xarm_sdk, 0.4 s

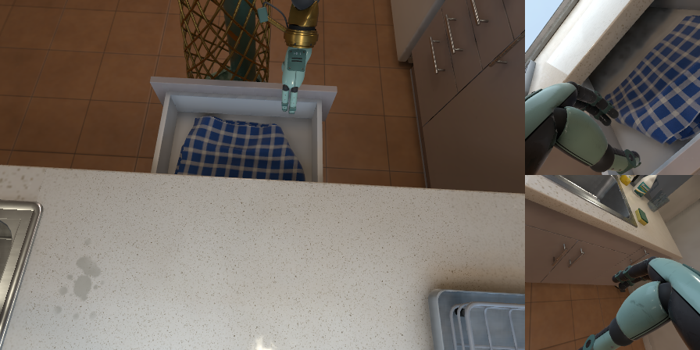R 427 5 1042, 0 0 -100, 100 0 0, 81, tips 13 -10 103, 18 89 104, 3 90 105. L 154 481 890, 0 0 -100, -71 -70 0, 45, tips 13 -11 105, 17 -68 105, 3 -69 105. Camera 461 728 1457, -23 -24 -94, -74 67 1
right.set_servo_cartesian([427.2, 5.3, 1042.5, -179.9, 0.1, 90.1])
right.set_gripper_position(850)
right.move_thumb(12.6, -10.3, 103.3)
right.move_index(17.8, 89.0, 104.3)
right.move_middle(3.4, 89.6, 105.3)
left.set_servo_cartesian([154.3, 480.9, 889.7, 179.9, -0.1, -45.4])
left.set_gripper_position(475)
left.move_thumb(13.0, -10.8, 104.9)
left.move_index(17.3, -68.3, 105.1)
left.move_middle(3.2, -68.7, 105.1)

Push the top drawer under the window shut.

right.set_servo_cartesian([427.0, 5.2, 1042.5, -179.9, 0.1, 90.1])
left.set_servo_cartesian([102.9, 469.3, 886.7, 188.7, 0.0, -45.4])
left.set_gripper_position(634)
left.move_thumb(13.0, -2.7, 104.4)
left.move_index(17.3, -75.3, 105.1)
left.move_middle(3.2, -75.7, 105.1)
